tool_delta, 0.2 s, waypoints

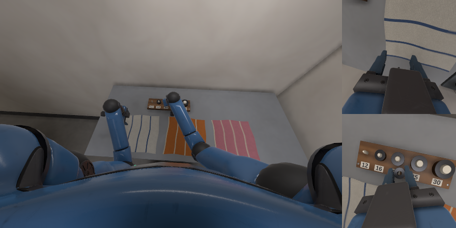R -22 710 501, -16 87 47, 95 0 32, 31. L -305 694 360, -5 98 20, -6 20 -98, 66. Base. Camera 1586, 0 87 50, 100 0 0

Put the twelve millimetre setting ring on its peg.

R533454518506501490469 L500500500 B500500500
